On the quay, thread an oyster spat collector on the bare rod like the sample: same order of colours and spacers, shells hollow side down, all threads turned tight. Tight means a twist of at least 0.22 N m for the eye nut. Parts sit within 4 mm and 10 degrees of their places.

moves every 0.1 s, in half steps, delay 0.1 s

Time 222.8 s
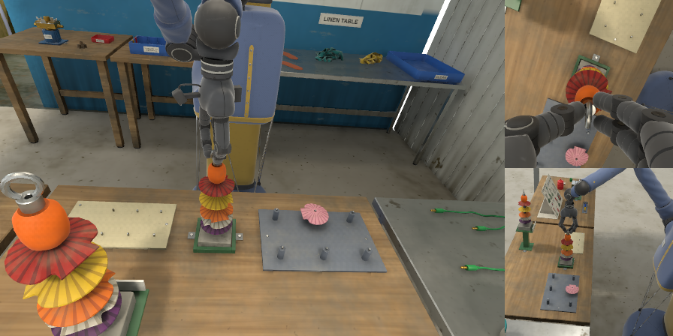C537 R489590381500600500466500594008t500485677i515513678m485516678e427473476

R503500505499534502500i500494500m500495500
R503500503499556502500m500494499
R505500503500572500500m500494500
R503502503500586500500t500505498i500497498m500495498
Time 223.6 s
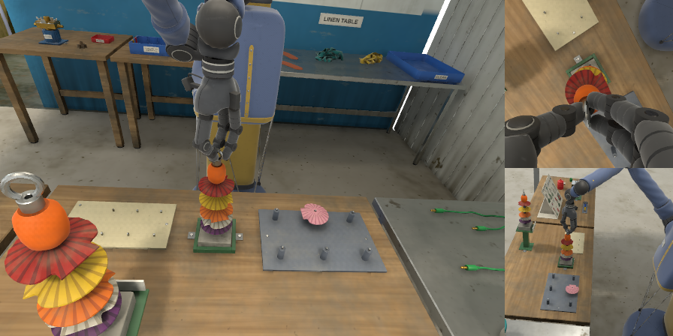C537 R489590382500600500562500578000t500489675i515507677m485511678e418480469

R504502501500600500500i500489495e486530474
R502502501500600500500
R504500501500600500500
R502500499500600500500e490530477
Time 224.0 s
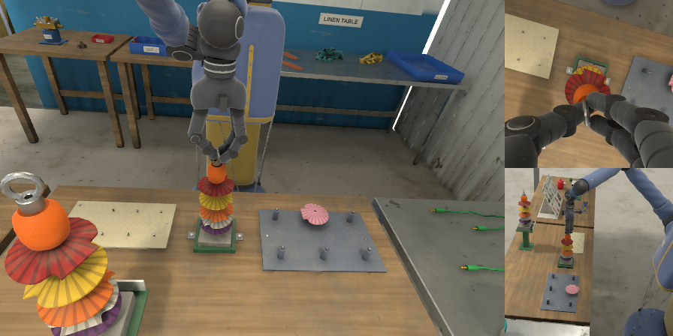C537 R490590382500600499599500515000t500489675i515506677m485511678e414487464

R502500499500600500500
R504502501500598500500e491528479
R502502501500600500500
R502500501500600500500e492528482
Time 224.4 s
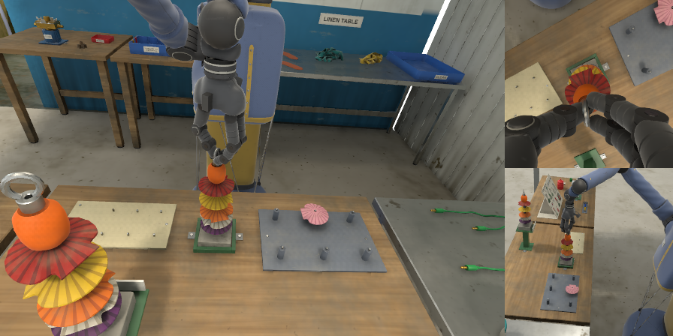C537 R490590381500600500583500444000t500488675i515506677m485511678e412493459

R502500501500598500500e493520488
R502500501500588500500e503496503
R502500501500574500500e512476516
R503500503498544499500e511478515
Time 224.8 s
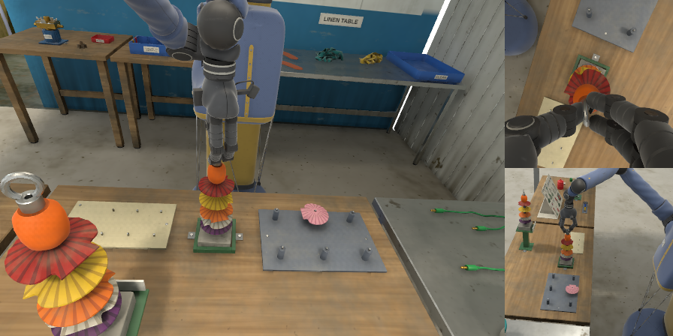C537 R489590381500600501529501404000t500488675i515506677m485510678e411496457

R503500503498516499500
Rt500505499i500493497m500493498
Rt500506498i500491496m500492497
Rt500504499i500494498m500495498
R503502503t500501499i500498499m500498499e503496503
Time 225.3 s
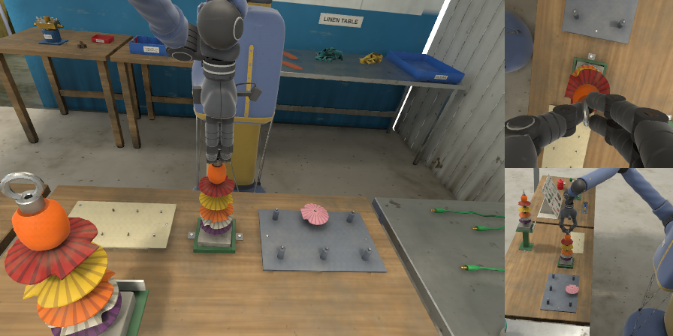C537 R489590380500600500516500401000t500488675i515506677m485510678e412493460

R503502503500496500500t500499500i500501500m500501500e508488508
R503502503500486500500t500498500i500502500m500502500e513480514
R503502503500476500500t500496500i500503499m500503499
R501502502500464500500t500495500i500504499m500505499
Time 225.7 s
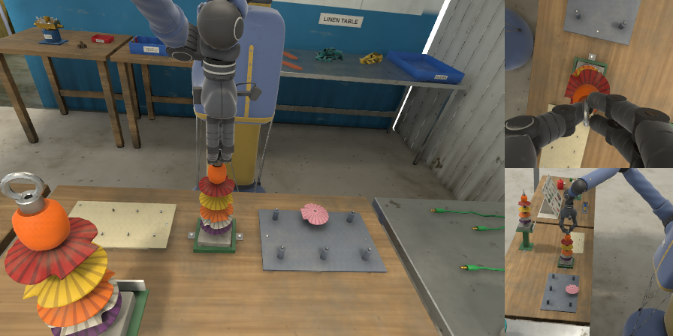C537 R490590381500600500520500402000t500488675i515508678m485511678e414490461

R501502502500452500500t500484501i500517500m500513500e510484511
R503500505500436500500t500477502i500521501m500516501
R503500505498424499500t500476501i500517501e508488508
R503502505498412499500t500493500
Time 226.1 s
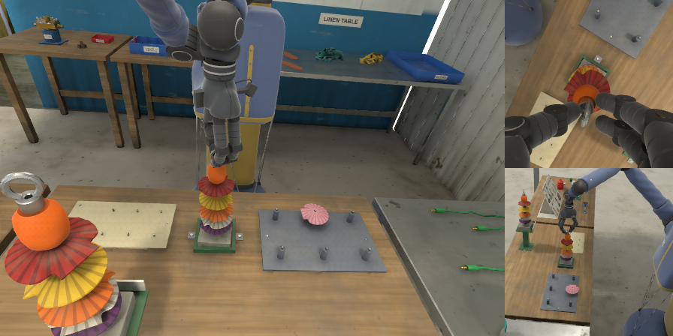C537 R490590381500600500554500416025t500474676i515521678m485522678e416486464

R501500504500404500500t500503500
R501498504499400502500e525470523
R501498504500400500500
R501498504500400500500e525470525
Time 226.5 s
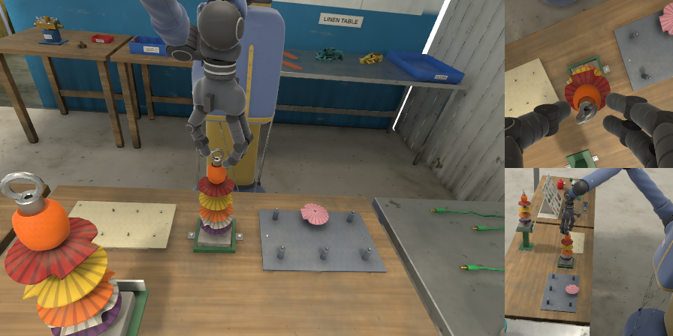C537 R490590381500600500595500469039t500467676i515530678m485529678e419482468

R501500504500400500500
R501500504500398500500e528470528
R499500504500400500500
R499500504500402500500
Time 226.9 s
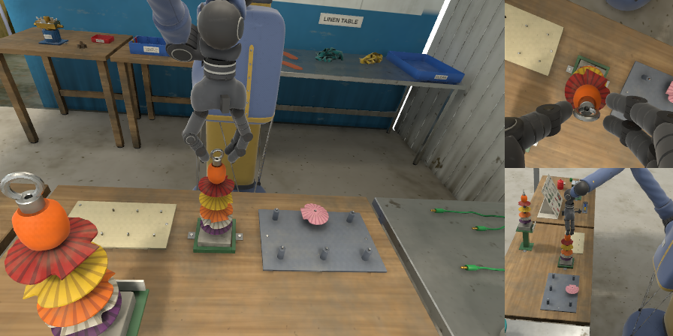C537 R490590381500600500590500543038t500469676i515530678m485529678e424476473

R499500502498402499500e530476526
R501500502498402499500
R501498502500406500500e519486515
R499500502500414500500e504498501
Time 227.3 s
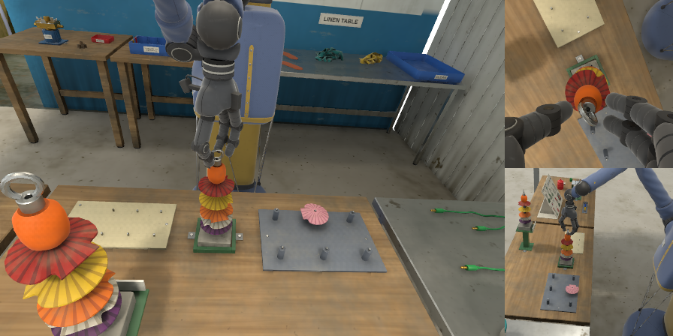C537 R489590382500600500537500593038t500469676i515530678m485529678e431470479

R499502502500424500500e497502497
R501500502500452500500
R501498502500482500500
hold
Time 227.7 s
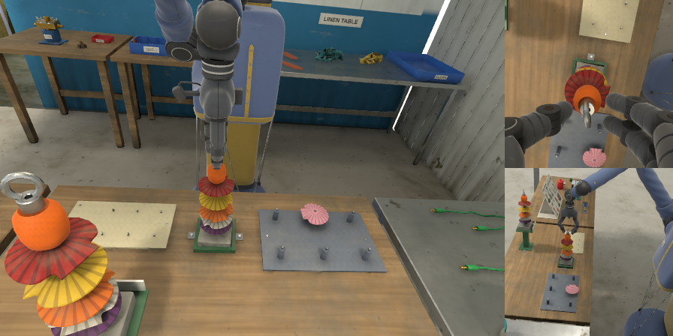C537 R489590382500600500485500599038t500469676i515530678m485529678e432469480

hold
Rt500504500i500495500m500494500e494508492
hold
R502502501500492500500t500504500i500495500e487512486
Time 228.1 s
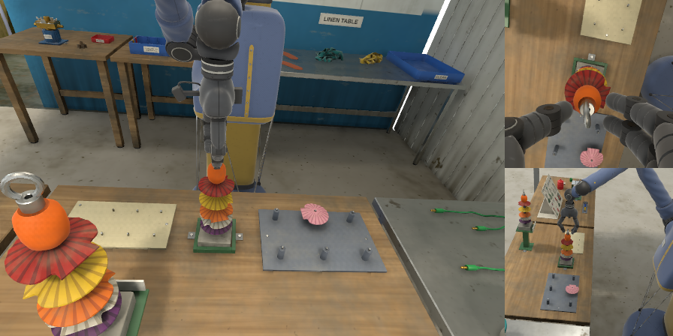C537 R489590382500600500484500599037t500469676i515529678m485528678e431470479

R502500501500480500500t500504500i500495500m500494500e484514483
R502500501500476500500t500504500i500495500m500494500e483514485
R500500500500476500500t500504500i500495500m500494500e487512488
Rt500504501i500495500m500494500
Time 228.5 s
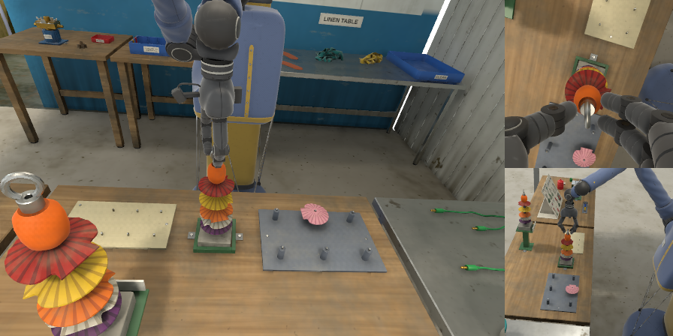C537 R489590381500600500473500596025t500475676i515523678m485521678e428472477

Rt500504501i500495500m500494500
Rt500505500i500495500m500494500
R503500503t500506500i500495500m500494500
Rt500506500i500495500m500494500
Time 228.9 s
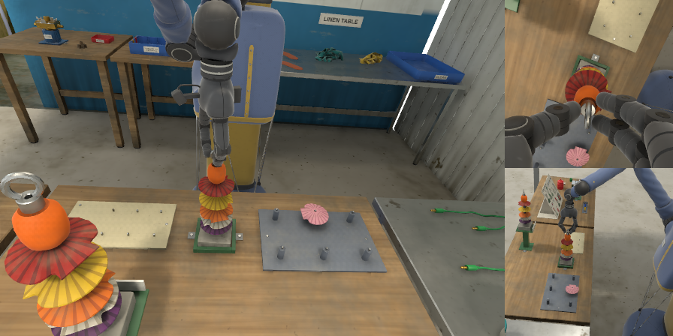C537 R489590381500600500467500594014t500480677i515517678m485514679e427473476

Rt500505500i500495500m500494500
R501500502498516499500t500500499i500495500m500499499
R503500503500534500500t500499499i500495500
R503502503500556500500t500503499i500499499m500495498
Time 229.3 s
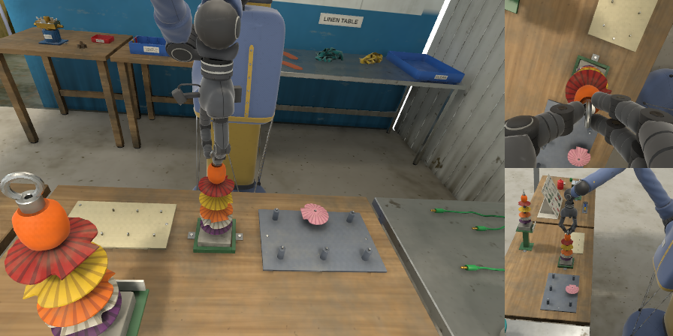C537 R489590381500600500472500596006t500484677i515512678m485512680e426473476

R503502503499572502500t500508498i500497498m500491497
R503500503500586500500t500513496i500494497m500487496
R505502503500596500500t500515494i500492496m500485494
R504502501500598500500t500511495i500492496m500485494e482530473
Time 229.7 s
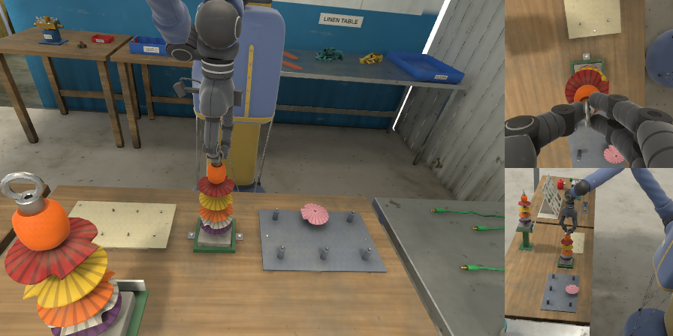C537 R489590382500600500522500597000t500488676i515509677m485511679e421477472

R504502501502598501500t500509496i500491496
R504502501502598501500
R504502501500600500500e484532473
R504502501500600500500
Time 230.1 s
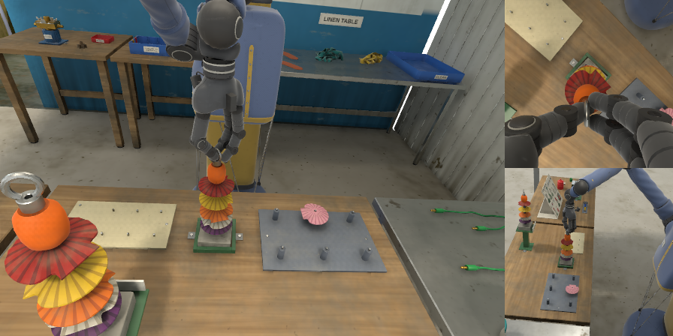C537 R489590382500600500582500558000t500489675i515508677m485510679e416484466

R504502501500600500500e486530476
R502502499500600500500
R502502499500598500500e487530478
R502502499501598498500
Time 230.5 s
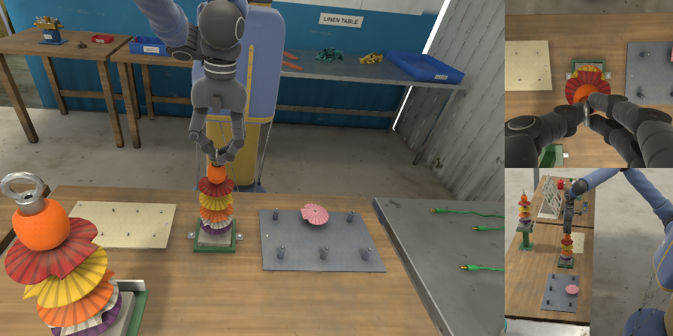C537 R490590381500600500599500486000t500489675i515508677m485510679e413490461

R502502501501600498500e488528482
R502502501500598500500
R502502501498596499500e493520486
R502502501498590499500e500498500
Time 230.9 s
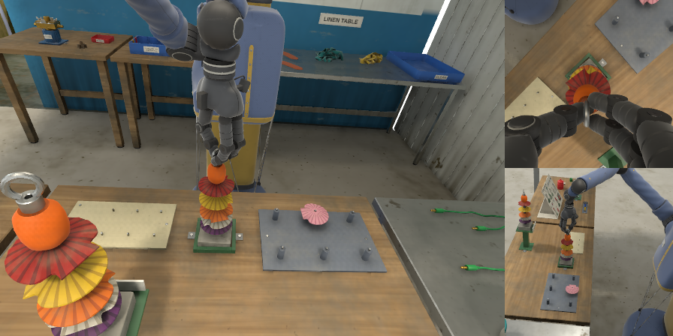C537 R490590381500600500564500424000t500489675i515508677m485509679e411496458

R502502501500576500500e512476516
R502502501500544500500
R503502503498516499500
hold
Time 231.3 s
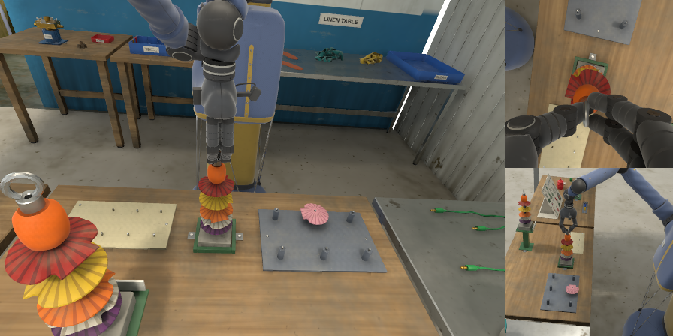C537 R489590381500600501517501401000t500488675i515508677m485509679e412493459

hold
Rt500508497i500494498m500490496e509490506
R503502503500494500500t500503499i500498499m500497499e512482511
R503502503498484499500t500499500i500501500m500501500e515476514
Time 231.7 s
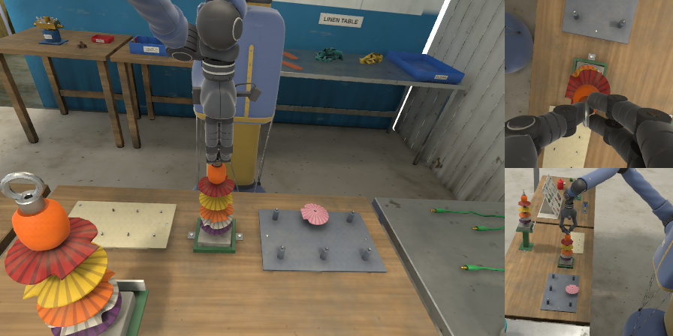C537 R489590381500600500515500401000t500488675i515508677m485509679e412493460

R503502503498474499500t500497500i500502500m500502500
R503502503498462501500t500496500i500503500m500504500
R501502502500450500500t500495501i500503500m500505500
R501502502500436500500t500484501i500514500m500515499
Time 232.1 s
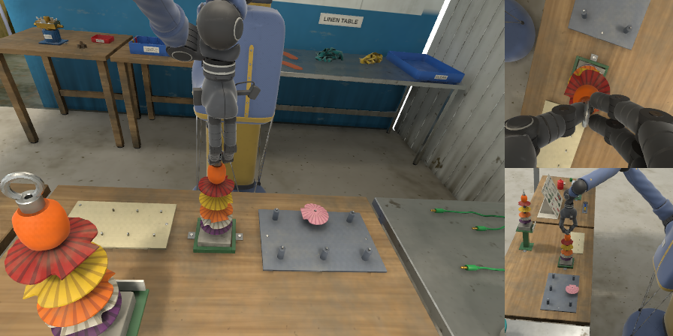C537 R490590381500600500532500405001t500487675i515511677m485511679e414489462

R501502504500422500500t500476501i500518500m500518499
R503502505500410500500t500476500i500518500m500515499
R503500505500402500500t500492501i500509501m500508500
R501498504498400499500t500503501e523470524
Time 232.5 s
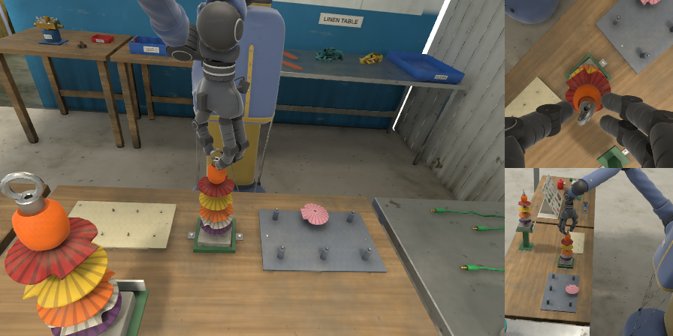C537 R490591381500600501578500437039t500466676i515527677m485527678e416485465

R501498504498400499500
R501498504500400500500
R501500502500400500500e529470524
R501500504498402499500
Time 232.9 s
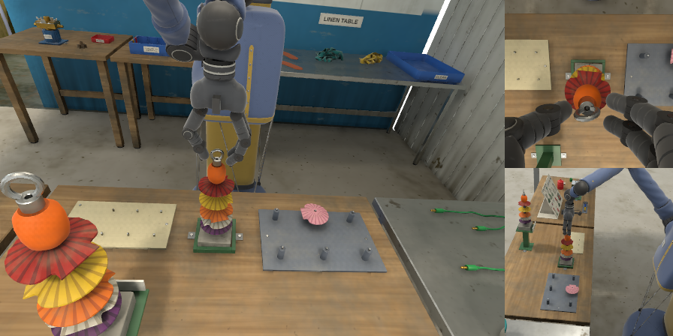C537 R490590381500600500600500507039t500468677i515530678m485530678e421479470

R501498504498400499500
R499500504500400500500e533474525
R499502502500402500500
R501500502498402499500
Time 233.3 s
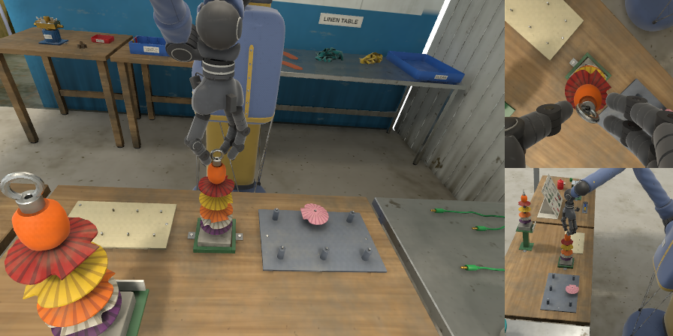C537 R489591381500600500568500573039t500469677i515530678m485530678e427473476

R499498502498404499500e519488515
R499498502500414500500e509496504
R500500500500426500500e501502498
R502502501500452500500
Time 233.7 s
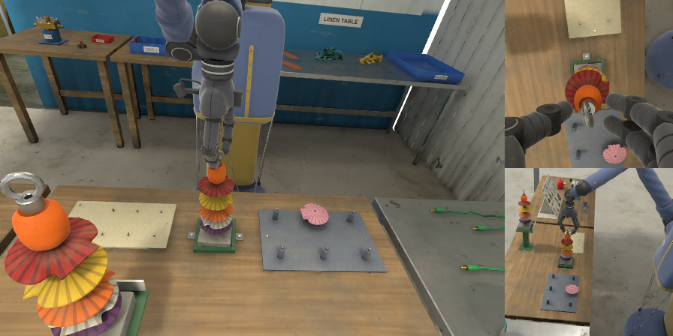C537 R489590381500600500505500600039t500469677i515530678m485530678e432469480

hold
hold
R501498502498500499500
hold
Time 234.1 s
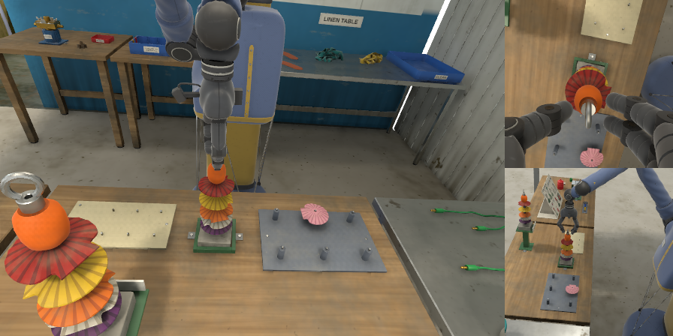C537 R489591381500600500484500599039t500469677i515530678m485530678e432469480

hold
hold
hold
R503502503
hold
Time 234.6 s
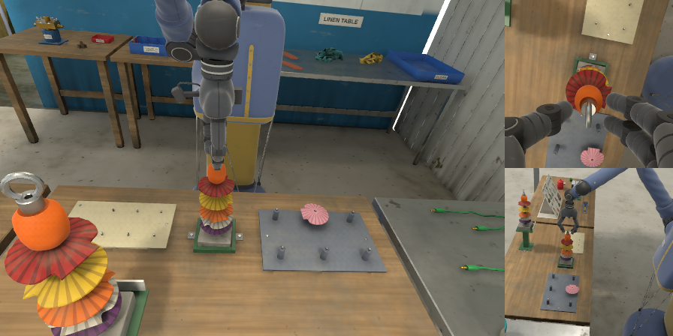C537 R489590381500600500484500599039t500469677i515530678m485530678e431469480

hold
hold
R501500502500502500500t500505500i500495500m500495500e494508490
Re489512487
R501500502500500500500t500505500i500495500m500495500e489510487
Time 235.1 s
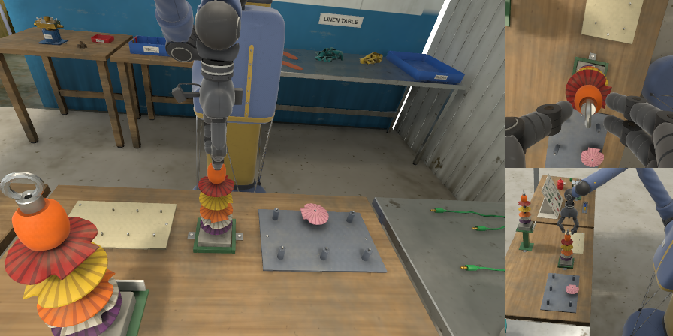C537 R489591381500600500484500599037t500470677i515529678m485529678e431470479

R501498502499496502500t500505500i500495500m500495500e492508490
R501498502499494502500t500505500i500495500m500495500e494508490
R501500502500494500500t500505500i500495500m500495500e494508490
Rt500505500i500495500m500495500e498506493
